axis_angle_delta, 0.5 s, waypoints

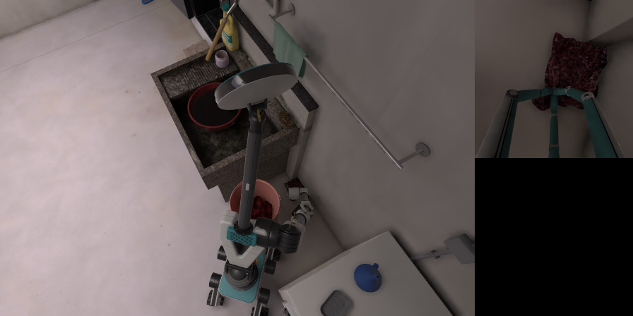R 684 -217 13, 26 -4 -97, 36 -92 13, 2, tips 0 -10 199, 3 2 200, -7 5 199. Base. Camera -53 -150 2230, 39 19 -90, 27 -96 -9

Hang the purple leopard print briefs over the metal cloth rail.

position: -0.1 0.1 2.3; rotation: 0.40 0.48 0.79 0.6; gripper: 7.4; thumb: 0.0 4.0 -2.1; index: -4.9 -2.8 -3.6; middle: 4.8 -2.8 -3.3
base: 0.0 0.1 0.0
